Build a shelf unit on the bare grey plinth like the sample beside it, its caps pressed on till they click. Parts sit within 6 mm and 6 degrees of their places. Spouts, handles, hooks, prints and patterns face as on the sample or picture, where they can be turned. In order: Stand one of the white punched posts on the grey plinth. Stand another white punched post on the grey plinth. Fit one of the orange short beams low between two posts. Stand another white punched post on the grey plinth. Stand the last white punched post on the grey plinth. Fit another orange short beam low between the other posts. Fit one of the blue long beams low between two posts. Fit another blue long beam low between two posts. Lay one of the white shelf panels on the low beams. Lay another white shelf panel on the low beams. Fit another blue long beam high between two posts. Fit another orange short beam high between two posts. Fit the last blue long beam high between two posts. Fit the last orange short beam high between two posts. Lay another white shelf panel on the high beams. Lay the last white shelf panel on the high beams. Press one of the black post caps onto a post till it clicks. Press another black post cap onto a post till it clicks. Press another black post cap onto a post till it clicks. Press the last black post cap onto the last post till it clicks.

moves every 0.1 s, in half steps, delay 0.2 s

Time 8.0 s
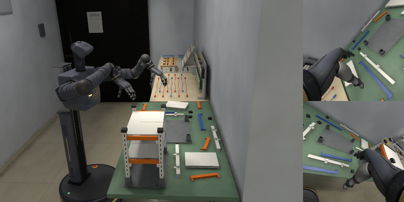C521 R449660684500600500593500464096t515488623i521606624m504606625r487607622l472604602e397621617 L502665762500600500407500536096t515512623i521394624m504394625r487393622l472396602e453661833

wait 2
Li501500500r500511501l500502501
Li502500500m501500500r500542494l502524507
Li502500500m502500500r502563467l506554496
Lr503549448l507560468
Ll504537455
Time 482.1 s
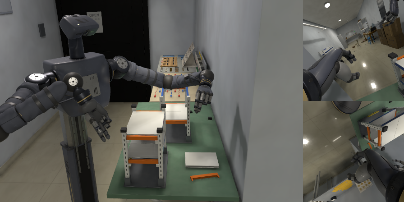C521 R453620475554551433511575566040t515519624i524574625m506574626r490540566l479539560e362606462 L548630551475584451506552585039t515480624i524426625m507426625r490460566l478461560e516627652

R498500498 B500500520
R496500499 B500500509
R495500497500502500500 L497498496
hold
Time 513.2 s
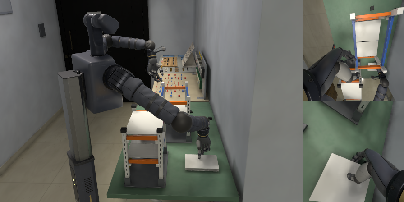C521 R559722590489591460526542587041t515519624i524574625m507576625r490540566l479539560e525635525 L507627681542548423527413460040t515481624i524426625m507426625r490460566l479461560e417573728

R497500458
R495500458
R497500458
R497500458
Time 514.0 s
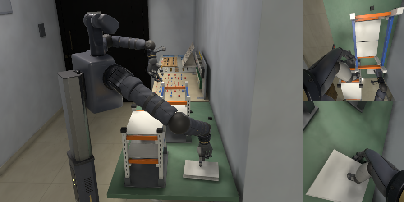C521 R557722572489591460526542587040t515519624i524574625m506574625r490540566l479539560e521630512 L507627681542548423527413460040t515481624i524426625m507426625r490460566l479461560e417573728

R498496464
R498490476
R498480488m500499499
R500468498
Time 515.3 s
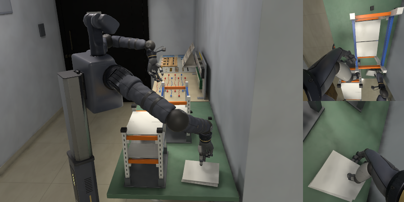C521 R557715565488591460526542587040t515519624i524574625m506574626r490540566l479539560e519623505 L507627681542548423527413460040t515481624i524426625m507426625r490460566l479461560e417573728

R503486518506496501500
R506474536510494500500m500500499
R509462555512492500500
R511454569512490500500
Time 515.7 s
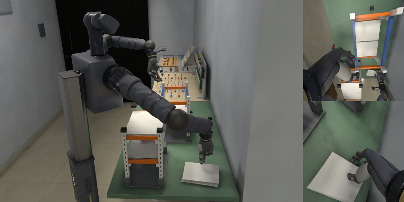C521 R558712569489593464523537590040t515519624i524574625m506574626r490540566l479539560e520623505 L507627681542548423527413460040t515481624i524426625m507426625r490460566l479461560e417573728

R512448577512488502500
R513446579514488502500e524500535
R513446581514490502500
R513446579514490502500
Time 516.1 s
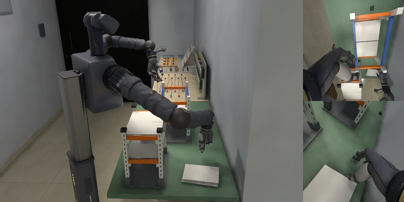C521 R560701586491596473515528595040t515519624i524574625m506574625r490540566l479539560e524624511 L507627681542548423527413460040t515481624i524426625m507426625r490460566l479461560e417573728

R513444579514488500500
R513444579514488500500
R513446581514490500500
R515448579512490500500
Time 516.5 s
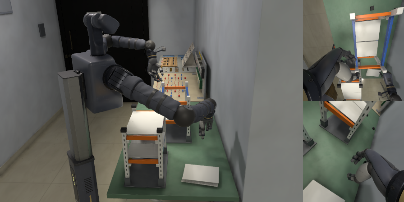C521 R564687606493598483506517598040t515519624i524574625m506574625r490540566l479539560e529625521 L507627681542548423527413460040t515481624i524426625m507426625r490460566l479461560e417573728

R513452571510490500500
R510458561511492502500
R507470543510494500500
R504482526508494501500
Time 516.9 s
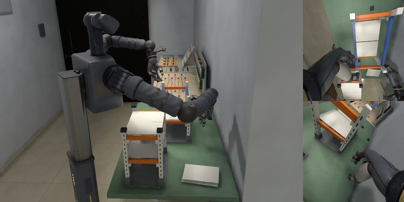C521 R566678621493599491499509600040t515519624i524574625m506574625r490540566l479539560e533625532 L507627681542548423527413460040t515481624i524426625m507426625r490460566l479461560e417573728

R502492510506496499500
hold
hold
R500500500
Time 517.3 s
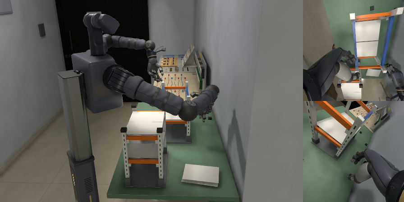C521 R567676623493600494497506600040t515519624i524574625m506574625r490540566l479539560e534625534 L507627681542548423527413460040t515481624i524426625m507426625r490460566l479461560e417573728

hold
B500500498
B500500491
B500500481
B500500470
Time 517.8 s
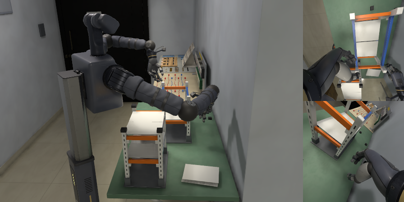C521 R567676621493600494499506600040t515519624i524574625m506574625r490540566l479539560e533625533 L509627680540548422527413459040t515481624i524426625m507426625r490460566l479461560e418573728

R501500496 B500500460
L503500495 B500500452
R499500496 B500500444
R499500496 B500500438
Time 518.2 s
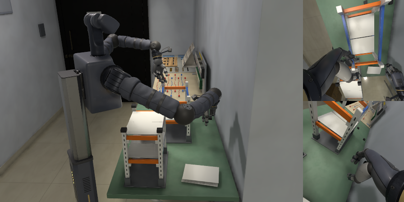C521 R570676601493600495511506599040t515519624i524574625m506574625r490540566l479539560e526625520 L519627667530548418521413456040t515481624i524426625m507426625r490460566l479461560e433573726

L500498498 B500500432
B500500427
B500500423
B500500420
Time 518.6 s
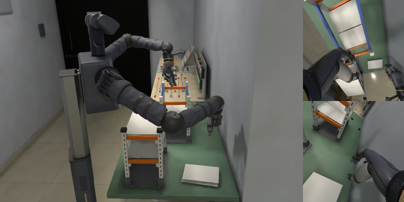C521 R569676573492600496529506596040t515519624i524574625m506574625r490540566l479539560e509625499 L531627647515548414513413453040t515481624i524426625m507426625r490460566l479461560e460573720

B500500419
B500500419
B500500421
R498500500 B500500424
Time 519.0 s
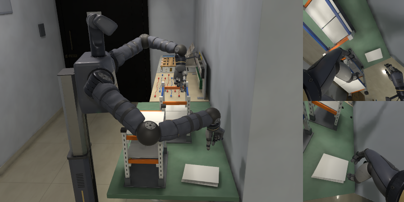C521 R558676532491600499554506584040t515519624i524574625m506574625r490540566l479539560e483625479 L542627613491548413500413451040t515481624i524426625m507426625r490460566l479461560e489573705

B500500428
B500500434
B500500440
R500498502 B500500447
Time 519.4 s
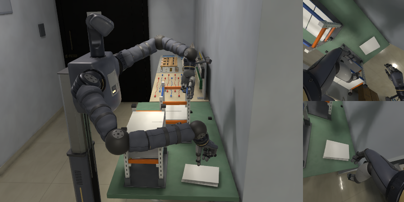C521 R543676506491600501569506573040t515519624i524574625m506574625r490540566l479539560e457625467 L543627589475549416491413452040t515481624i524426625m507426625r490460566l479461560e512573686

B500500455
B500500464
R501500504 L501500504 B500500474
B500500484
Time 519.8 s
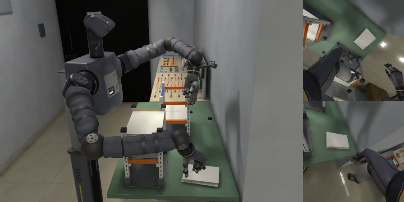C521 R530676489491600502578506562040t515519624i524574625m506574625r490540566l479539560e439625462 L541627571463549421484413454040t515481624i524426625m507426625r490460566l479461560e524573672

R503500504 L501500506
hold
hold
hold
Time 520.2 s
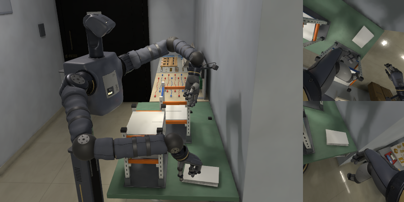C521 R527676486491600502580506560040t515519624i524574625m506574625r490540566l479539560e435625462 L541627568461548422483413454040t515481624i524426625m507426625r490460566l479461560e527573669

hold
hold
R500504500 L500504500
R500516500e500516500 L500516500e500516500
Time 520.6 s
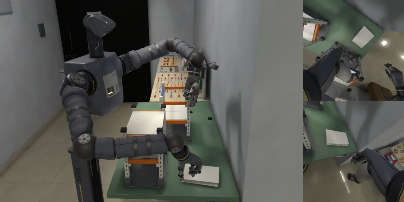C521 R528676486491600502580506560040t515519624i524574625m506574625r490540566l479539560e436625462 L541627568461548422483413454040t515481624i524426625m507426625r490460566l479461560e526573669

R500532502e500532500 L500532502e500532500
R500544500e500542500 L500544500e500542500
R500552500e500546502 L500552500e502546500
R500548500e500544502 L500548500e502544500
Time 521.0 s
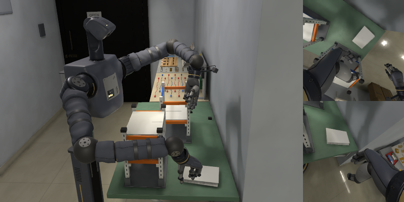C521 R528683486491600502580506560040t515519624i524574625m506574625r490540566l479539560e436631462 L541633568461548422483413454040t515481624i524426625m507426625r490460566l479461560e526579669

R500538500e500540500 L500538500e500540500
R500534500e500538498 L500536500e500538500
R498538500e500540498 L498538500e500540500
R500540500e500542500 L500538500e500540500
